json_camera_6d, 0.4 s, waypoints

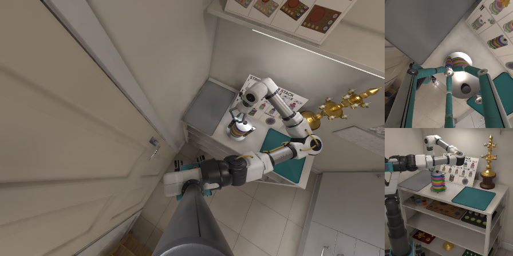R 304 -70 891, 0 33 94, 95 29 -11, 21, tips 0 -16 199, 15 8 199, -15 9 199. Base. Camera 1016, -1 -33 -94
{"arm": {"position": [0.304, -0.070, 0.891], "rotation": [0.305, -0.899, 0.315, 0.952, 0.286, -0.106], "gripper": 0.021, "thumb": [0.000, -0.016, 0.199], "index": [0.015, 0.008, 0.199], "middle": [-0.015, 0.009, 0.199]}, "base": [0.000, 0.000, 0.000]}

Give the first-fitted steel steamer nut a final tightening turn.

{"arm": {"position": [0.304, -0.070, 0.890], "rotation": [0.559, -0.782, 0.275, 0.829, 0.526, -0.189], "gripper": 0.006, "thumb": [0.000, -0.006, 0.196], "index": [0.000, 0.002, 0.194], "middle": [-0.002, 0.000, 0.194]}, "base": [0.000, 0.000, 0.000]}
